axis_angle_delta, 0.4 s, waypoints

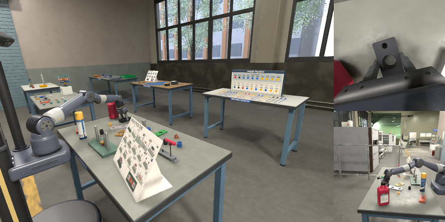R 749 265 26, 27 4 -96, 17 -98 0, 58. Base. Camera -31 -1256 580, 63 72 -29, 75 -67 -4

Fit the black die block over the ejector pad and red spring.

position: 0.0 0.0 1.8; gripper: 4.9
base: 0.0 0.0 0.0
